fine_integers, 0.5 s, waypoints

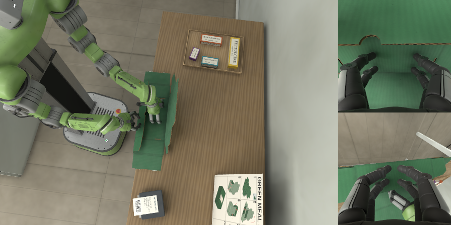R 439 -68 854, 30 44 -84, -38 87 32, 12, tips 19 -14 147, 18 14 146, -18 14 147, -18 -21 149. L 539 20 820, 18 2 -98, -16 99 -1, 81, tips 18 48 146, 18 -49 146, -18 -48 147, -18 48 147. Base. Camera 712 -399 2089, -9 33 -94, 96 29 1
43886,-6788,85385,-4455,26544,5645,1201,1860,-1403,14674,1842,1398,14645,-1842,1389,14653,-1842,-2101,14939,53863,1969,82026,-2431,29493,10,8136,1849,4849,14576,1842,-4887,14625,-1842,-4793,14665,-1842,4834,14664,0,0,0

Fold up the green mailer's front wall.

37126,-8091,84870,-5239,24053,2334,1256,1860,-1440,14688,1842,1420,14654,-1842,1358,14676,-1842,-1617,14764,53513,2300,80711,-2390,29554,292,7990,1846,4764,14703,1842,-4879,14762,-1842,-4848,14657,-1842,4848,14658,-2,-18,-3
